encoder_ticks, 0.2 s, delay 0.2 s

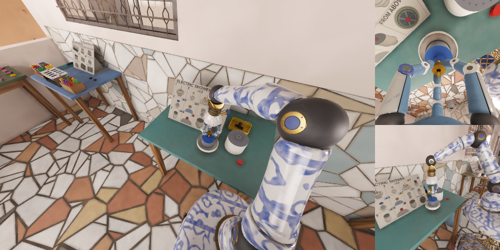R joints 3 27 37 99 -18 61 -154, 471 201 974, 0 0 -100, -97 -26 0, 22, tips 0 -16 146, 17 10 145, -19 10 146. Torso joints 506. Base. Camera 14 177 1528, 63 22 -75, 33 -94 0
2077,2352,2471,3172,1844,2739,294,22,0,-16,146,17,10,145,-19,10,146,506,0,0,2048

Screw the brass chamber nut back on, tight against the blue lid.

2072,2369,2463,3191,1830,2705,304,8,-1,-3,140,0,2,136,2,-1,134,506,0,0,2048
